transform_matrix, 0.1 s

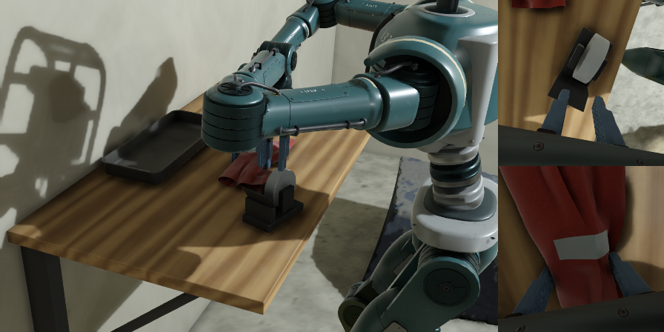R 429 -56 13, -2 0 -100, -100 -5 2, 72. L 295 169 138, 0 1 -100, -100 1 0, 32. Base. Camera -78 1219 683, 33 -83 -45, -92 -38 2
right matrix: 0.047 -0.999 -0.017 0.429 -0.999 -0.047 0.002 -0.056 -0.003 0.017 -1.000 0.013; gripper: 0.072
left matrix: -0.012 -1.000 -0.004 0.295 -1.000 0.012 0.007 0.169 -0.007 0.004 -1.000 0.138; gripper: 0.032
base: 0.000 0.000 0.000

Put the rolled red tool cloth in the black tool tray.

right matrix: 0.047 -0.999 -0.008 0.430 -0.999 -0.047 0.002 -0.056 -0.002 0.008 -1.000 0.014; gripper: 0.062
left matrix: -0.012 -1.000 -0.005 0.296 -1.000 0.012 0.007 0.169 -0.007 0.005 -1.000 0.138
